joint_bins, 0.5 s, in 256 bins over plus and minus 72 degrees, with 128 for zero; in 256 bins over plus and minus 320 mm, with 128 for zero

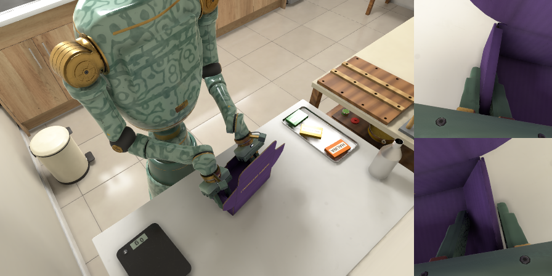R joints 5 -1 -28 90 9 -81 54, 423 -88 28, 45 0 -89, -2 -100 0, 38. L joints 0 4 -29 93 -1 -66 52, 429 110 31, 61 0 -79, -2 -100 -1, 9. Torso joints 417. Base. Camera 768 -446 1001, -48 42 -77, 72 69 -7

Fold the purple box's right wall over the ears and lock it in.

125 134 125 131 118 142 130 33 128 128 128 128 128 128 128 1 128 128 128 128
